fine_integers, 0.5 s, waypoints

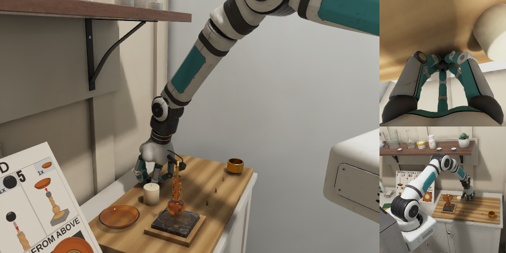R 744 125 44, 27 5 -96, 66 71 22, 27, tips 0 -20 146, 20 -6 147, 13 18 147, -13 18 147, -20 -7 147. Camera -20 587 502, 75 -59 -30, -61 -79 4
74375,12474,4352,10868,26876,2129,2685,0,-2013,14646,1996,-646,14674,1265,1760,14712,-1318,1819,14676,-2022,-666,14678

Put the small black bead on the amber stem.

74376,12473,4952,10872,26814,2184,922,0,-692,13981,151,-11,13599,77,138,13648,-225,227,13681,-150,-52,13675
